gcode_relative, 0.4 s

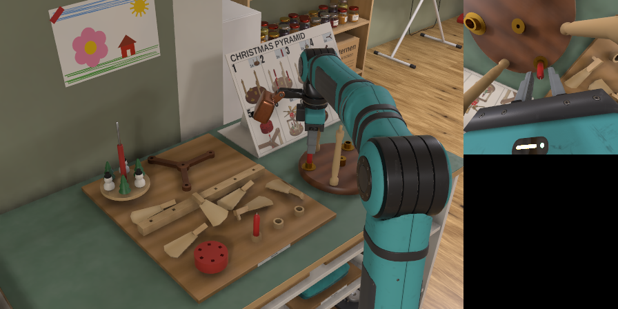R 439 -520 91, 0 0 -100, -43 90 0, 30. Camera -6 620 848, 43 -72 -55, -86 -52 0

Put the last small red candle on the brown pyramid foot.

G91 G1 X-2.1 Y62.8 Z39.5 A0.0 B0.1 C-9.7 S44.3
